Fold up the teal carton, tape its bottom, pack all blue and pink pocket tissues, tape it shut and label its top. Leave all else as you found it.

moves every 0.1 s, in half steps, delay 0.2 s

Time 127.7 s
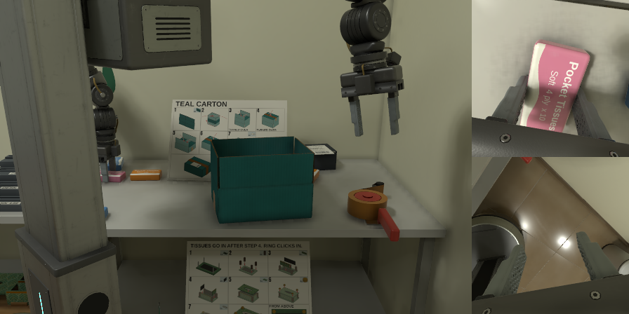C518 R568551459515598489577481440063e583453422 L383626603500600500513500599052e362497598

L505456497502506499500
L513418493501512498500
L531394486501520496500
L547392475499526496500
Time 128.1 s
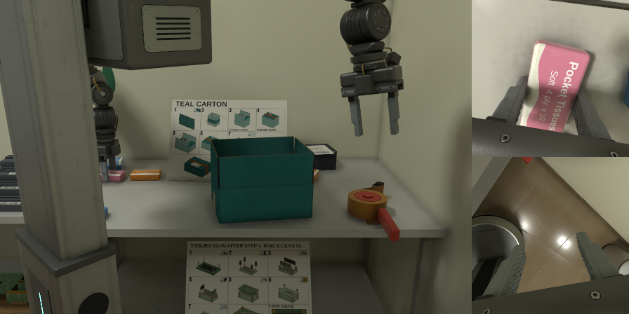C518 R568551459515598488577481440063e583453422 L383623603500600500515500599052e360495598

L571400465499532496500
L592410455501536496500
L608422447501536496500
L617432443501534496500
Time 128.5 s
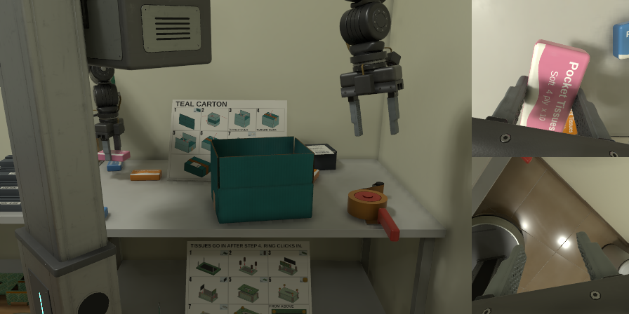C518 R568551459516598488577481440063e583453422 L389605599502600501527499596052e352483597

L623440441501532496500
L625444441501530498500e609508544
L628448442503528497500e630502547
L629450442503528497500e645498543
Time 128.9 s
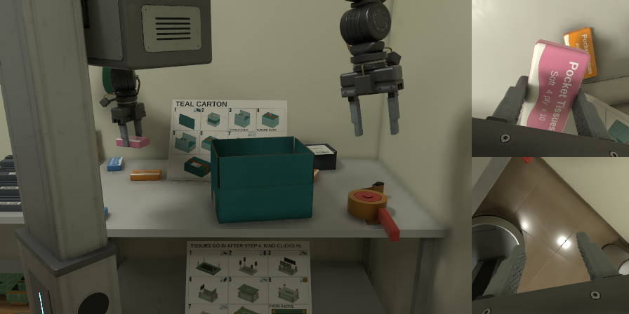C518 R568551459516598488577481440063e583453422 L410590589506600501549496587052e360482601

L628454442503528497500e655498530
L627454440501528498500e660492518
L628456442503528495500e662486503
L628460442503528495500e662482489
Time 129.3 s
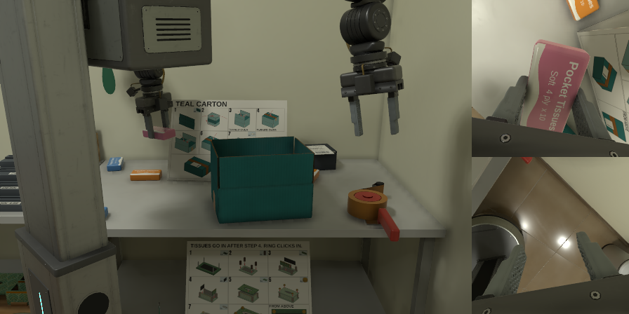C518 R568551459516598488577481440063e583453422 L437579577509600502566493574052e387483609

L629464440503528497500e660480479
L629466440503528497500e651480467
L631468439503528497500e642478457
L633474441505530495500e631478449
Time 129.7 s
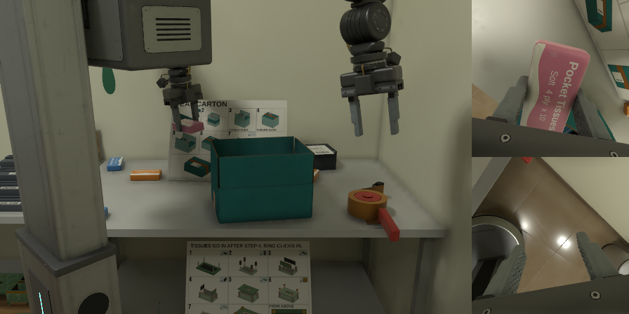C518 R568551459516598488577481440063e583453422 L462571565512599502579490560052e419480608

L631482439505530495500
L631490439505530495500
L630502437505532495500
L627516440507532494500
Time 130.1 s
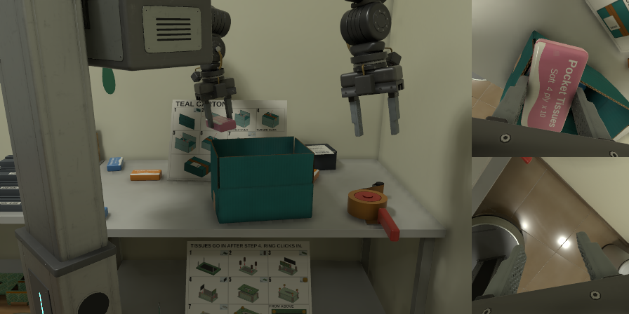C518 R568551459515598488577481440063e583453422 L488566554514599502589486543052e445476598

L612528446507530494500
L596534454505528495500
L566530468503520495500e545518449
L541520483503514497500
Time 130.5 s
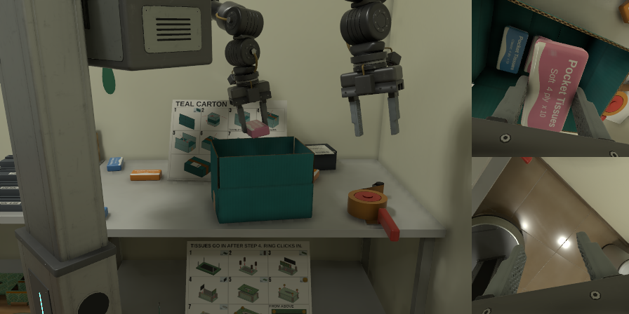C518 R568551459515598488577481440063e583453422 L512569542517599502596483523052e465478584

L519510495
hold
L500500500
hold
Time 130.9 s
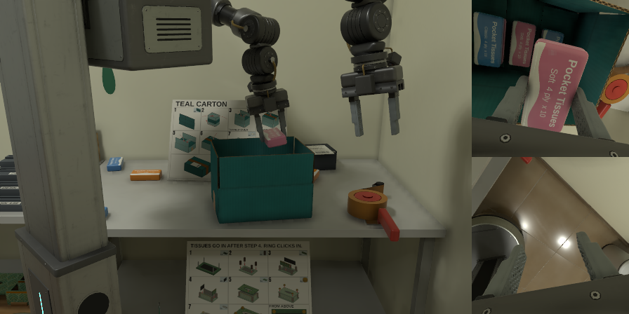C518 R568551459515598489577481440063e583453422 L523573537519598502597481512052e471481576

hold
L508548500
L517598502
L523632502
L526628506e507582455
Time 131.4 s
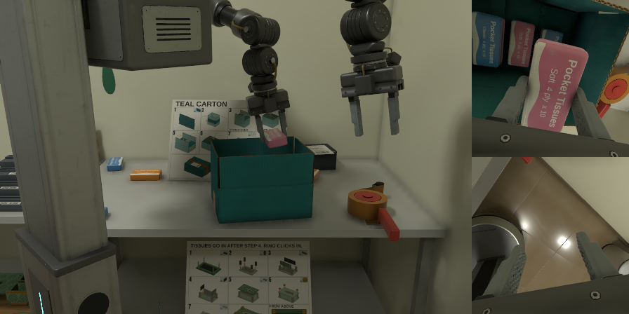C518 R568551459515598489577481440063e583453422 L523573537519598502597481512052e471482575

L524622504
L519612503
L515596502
L513582503501500498511
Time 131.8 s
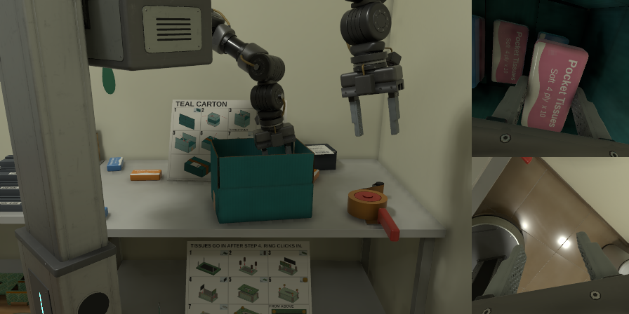C518 R568551459515598488577481440063e583453422 L528600538518598502598482512052e473499567

L509550502
hold
hold
L498494501
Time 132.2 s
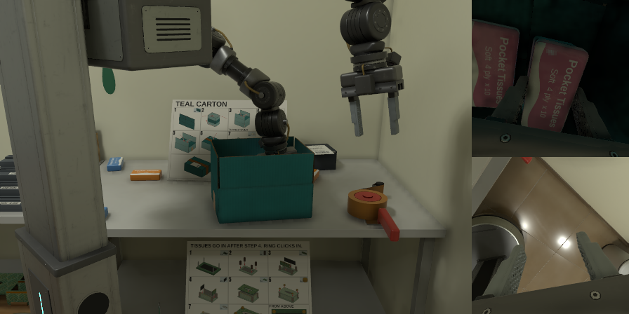C518 R568551459515598489577481440063e583453422 L531616538519598503597481512059e473510557

L492462500
L485424500
L479390499e498422563
L475374498e497412561
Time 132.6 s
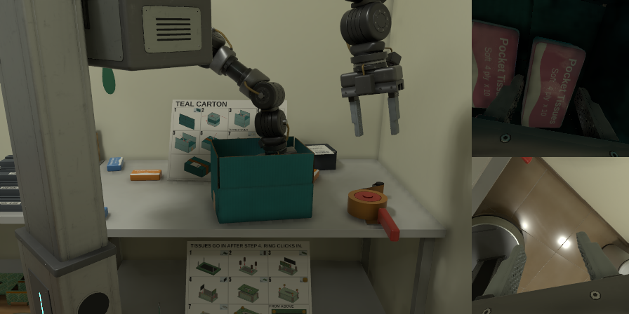C518 R568551459515598489577481440063e583453422 L530614538519598503597481512063e473509559

L471364499499496502500e494406557
L466362503497488503509e487410555
L454374514495472503500e474422558
L441394528490454503500e462440560
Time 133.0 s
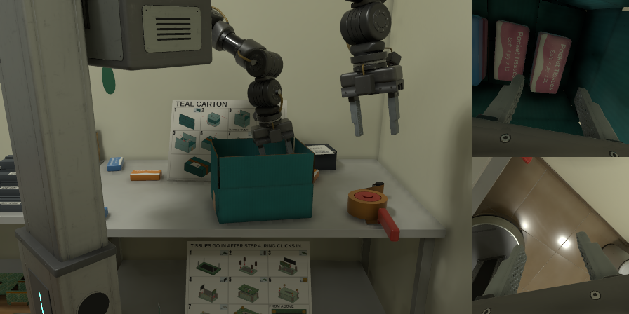C518 R568551459515598488577481440063e583453422 L527594538520598503597480512063e472493571

L422426549486434504500e441462569
L406452566485420504500e430464572
L388480579485414506500e411472579
L380494585485416506500e395482579
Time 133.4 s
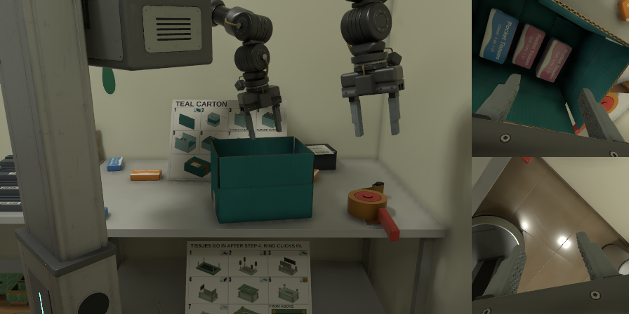C518 R568551459515598489577481440063e583453422 L515570542518598502590482540072e465480583

L372510587487420505500
L372516589489424505500
L372522587491426504500
L372524589491430504500e353510548
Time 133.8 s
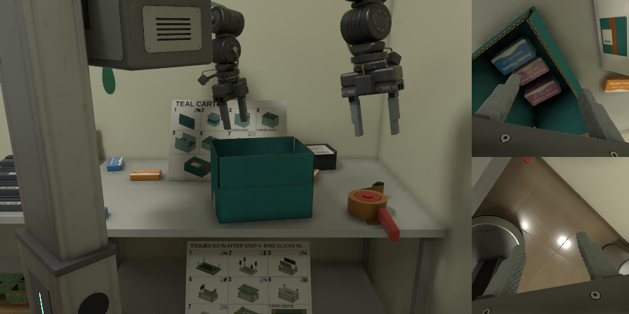C518 R568551459515598489577481440063e583453422 L493568558514599502555490583072e445477598

L374526587490432503500e350506535
L374526587490432503500
L374526587493432504500
L374526589493432504500
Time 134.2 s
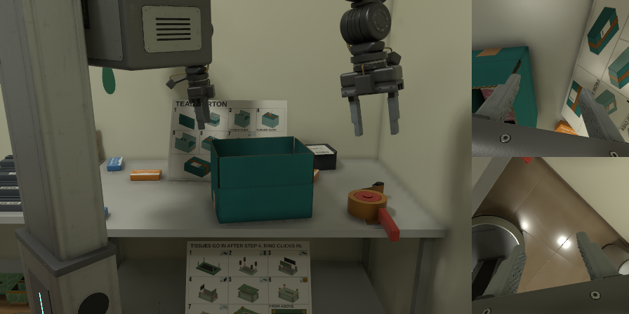C518 R568551459515598489577481440063e583453422 L469572575511599502510497599072e416480608

L374528589493434504500
L376530588495434503500
L378530586495434503500
L378532586495432503500
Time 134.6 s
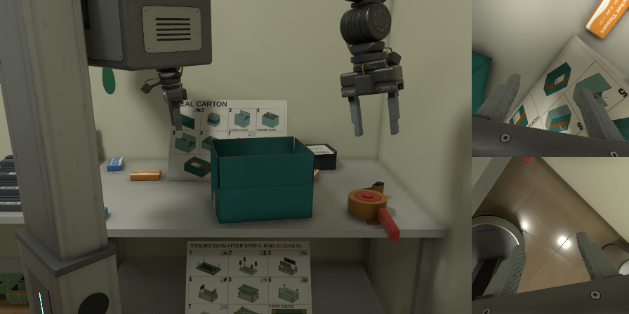C518 R568551459515598489577481440063e583453422 L444577592509600501464503593072e386481609

L380536585497432503500
L380540585497432505500
L380546585497430505500
L383550584497430505500
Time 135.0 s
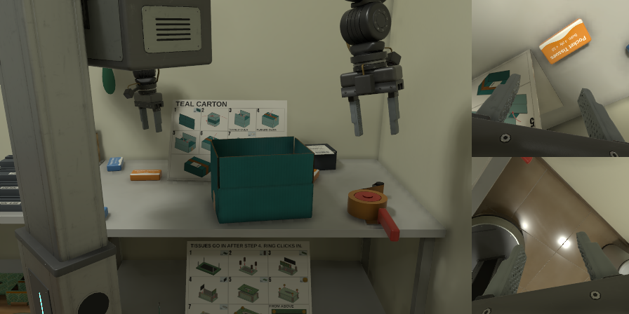C518 R568551459515598489577481440063e583453422 L420584609506600500426504568072e365481604

L383560582499428504500e485512491
L392568576499428504500
L402570569499432504500
L421566556499440504500
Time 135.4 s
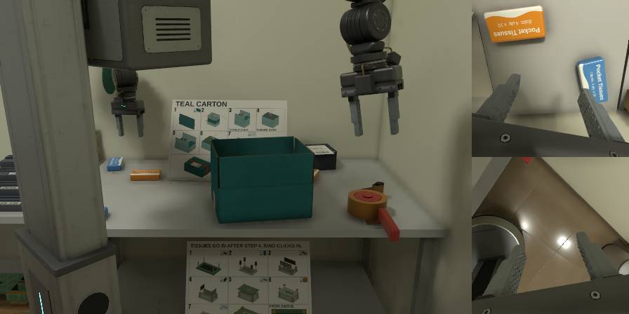C518 R568551459515598489577481440063e583453422 L400592624503600500405503532072e357483600

L445550541501456502500
L465534526502472501500
L485516512
hold
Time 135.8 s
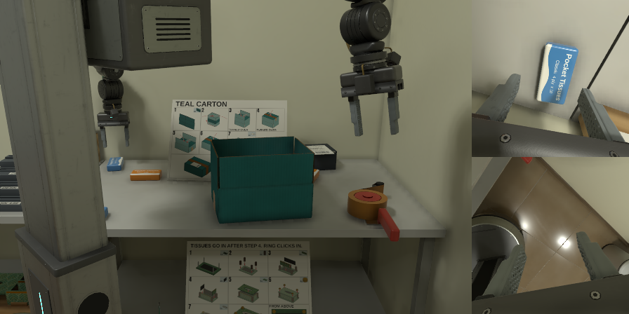C518 R568551459515598489577481440063e583453422 L380607637500600499401500485072e362490600

L500498500500500500500
hold
L500500500
hold
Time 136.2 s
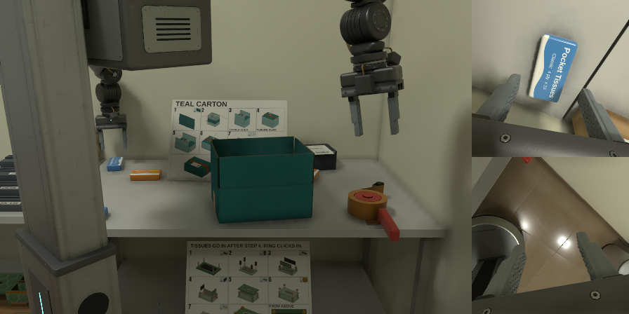C518 R568551459515598489577481440063e583453422 L378609639500600500402500480072e362492600

hold
L501536498500502500500
L501574498500504500500
L501594496
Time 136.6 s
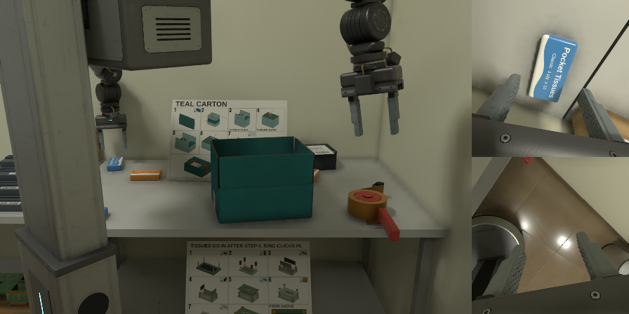C518 R568551459515598488577481440063e583453422 L378609639500600500402500480072e362492600

L500582500500504500466
L500550500
hold
L499500498
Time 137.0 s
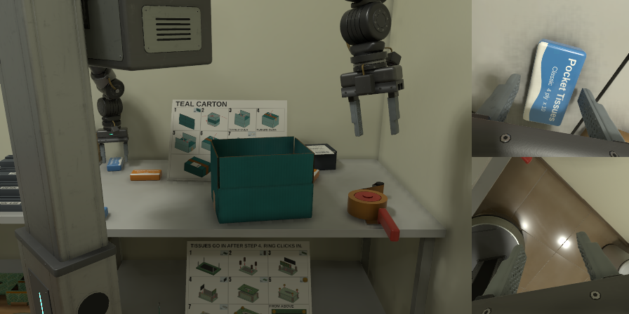C518 R568551459515598488577481440063e583453422 L378624639500600499402500482072e371505599

hold
hold
hold
hold
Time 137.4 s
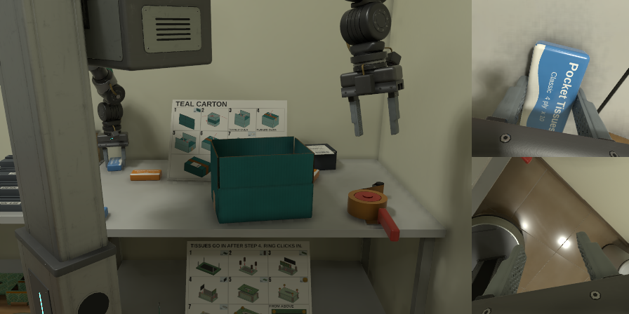C518 R568551459515598489577481440063e583453422 L378626638500600500402500483052e373508598

L500492500500502500500
L503458497500510500500
L507422494500522500500e455420516
L521400484500540500500e446402516
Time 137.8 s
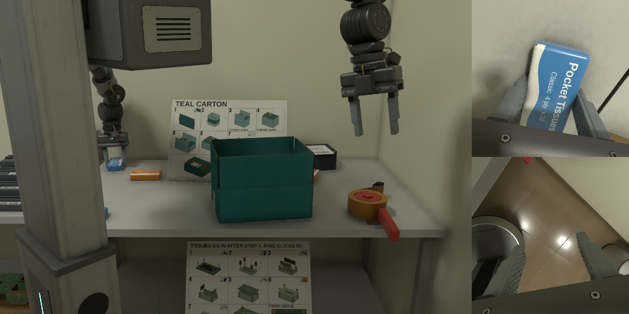C518 R568551459515598488577481440063e583453422 L378626638500600500401500483052e373507598

L536402470500556500500e453412510
L559410456500572500500
L574420443498582501500
L593430430498584501500
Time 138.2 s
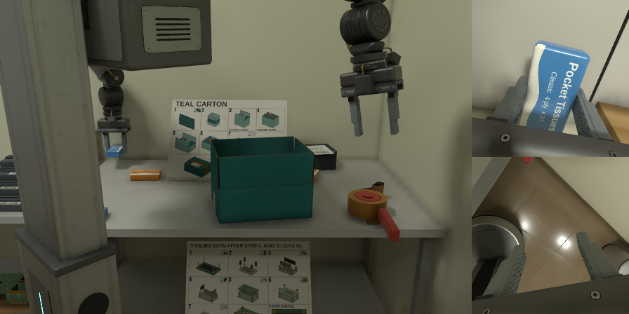C518 R568551459516598488577481440063e583453422 L382609636500600501400500507052e363491601

L605436421498580501500
L612444415498576501500
L612450415498570501500e545484521
L612454413500568500500
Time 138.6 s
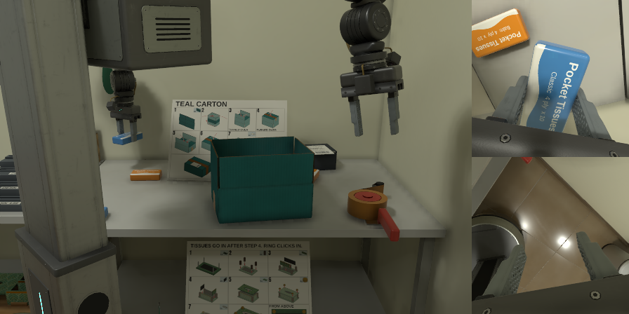C518 R568551459515598488577481440063e583453422 L399595623500600500418500557052e360482601

L614454413500566500500
L615456410498564501500
L613458411498562501500e606496526
L613460411500562500500e623494522
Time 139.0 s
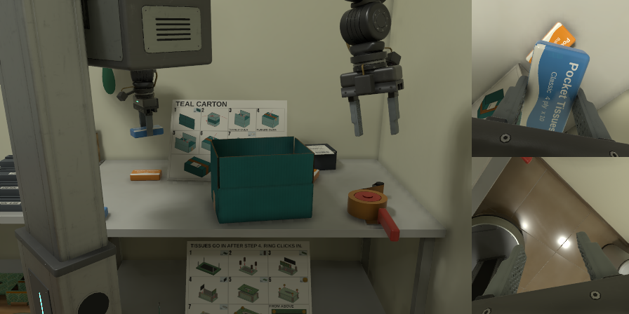C518 R568551459515598488577481440063e583453422 L420585606500600501453500588052e370480606

L613462411500564500500e636488516
L616462412500564500500
L616462412498564501500
L615464410498562501500
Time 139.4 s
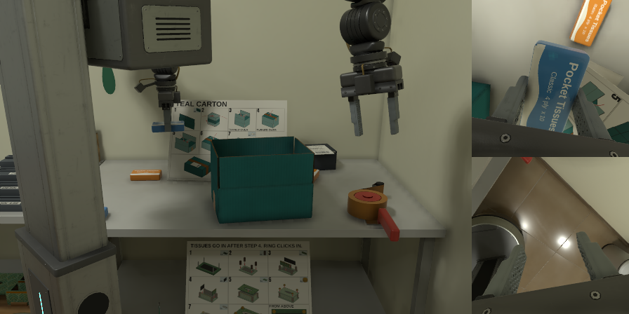C518 R568551459516598488577481440063e583453422 L442577589500600500494500600052e393479610

L617466410500564500500e658474471
L616470412500564500500e660462456
L618474413500566500500e655462443
L619480411500566500500e640476435
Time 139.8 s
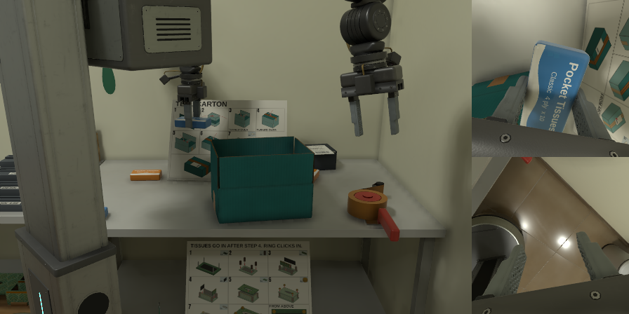C518 R568551459516598488577481440063e583453422 L465571572500600500536500593052e423476607

L618488412500568500500e629490425
L616500414499572498500e621498417
L613514417499574498500
L603526426499570498500
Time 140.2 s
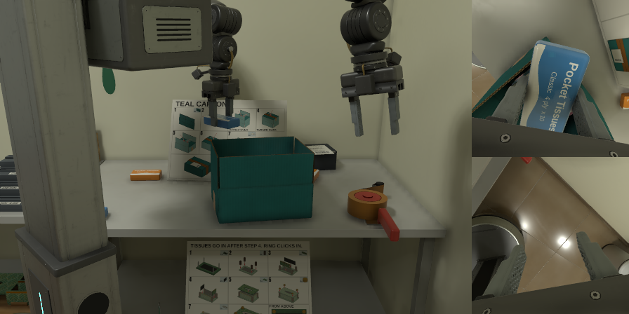C518 R568551459516598489577481440063e583453422 L488566555500600500573500568052e452471595

L587534436499564498500
L563528457499548498500
L539520473499530498500
L516510490499514498500
